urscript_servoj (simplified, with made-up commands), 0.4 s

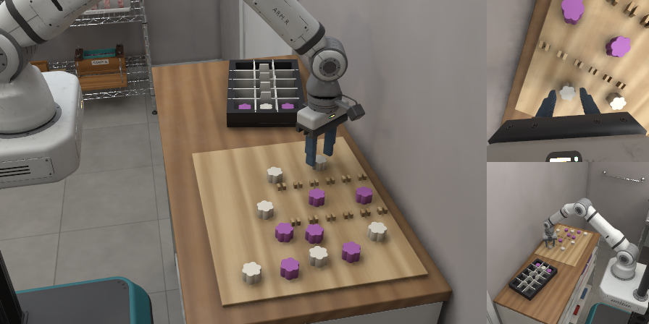R joints 12 53 83 0 44 47, 673 -132 41, 0 0 -100, -86 -52 0, 46. Torso joints 544. Base. Camera 325 -1080 723, 15 80 -57, 98 -19 -1
servoj([0.2119, 0.9261, 1.4474, -0.0027, 0.7671, 0.8191])
rq_move(149)
set_torso([0.544])
set_base([0.000, 0.000, 0.0000])

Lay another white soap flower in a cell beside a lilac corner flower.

servoj([0.2113, 0.9302, 1.4483, -0.0029, 0.7620, 0.8199])
rq_move(193)
